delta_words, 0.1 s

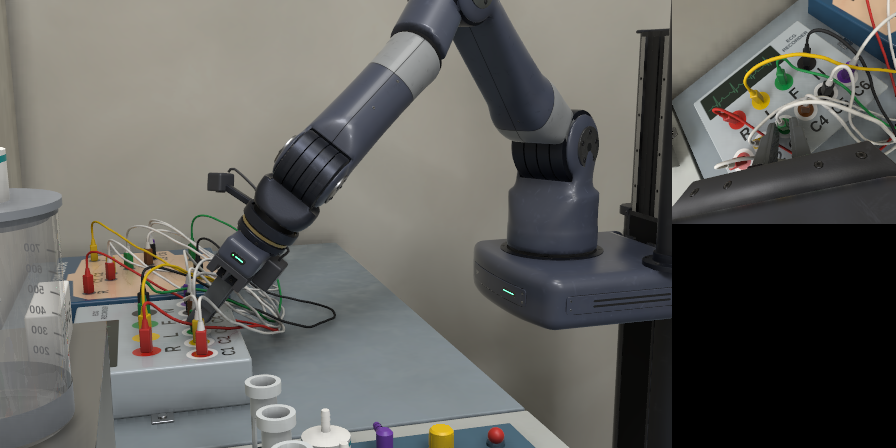R -164 299 955, -60 79 12, 19 0 98, 18. Base. Camera 1237, 0 20 98, 100 2 0

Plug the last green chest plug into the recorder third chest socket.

R right 6 up 7 near 1 tipaway 0 open 8 B500500500
